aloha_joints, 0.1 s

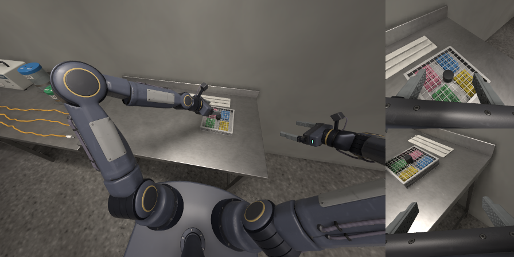R joints 33 16 -12 101 53 60 59, 470 -379 160, 61 55 -57, 67 -74 0, 110. L joints 6 32 27 110 -3 2 142, 539 -3 158, 54 -60 -59, -74 -67 1, 80. Torso joints 493. Base. Camera 43 13 656, 56 11 -82, 19 -98 0
[0.110, 0.563, 0.473, 1.916, -0.060, 0.043, 2.470, 0.73, 0.579, 0.286, -0.202, 1.765, 0.933, 1.039, 1.036, 1.00, 0.493, 0.000, 0.000, 0.000]

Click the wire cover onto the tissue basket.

[0.124, 0.549, 0.486, 1.919, -0.057, 0.056, 2.468, 0.73, 0.578, 0.286, -0.202, 1.765, 0.933, 1.038, 1.036, 1.00, 0.493, 0.000, 0.000, 0.000]
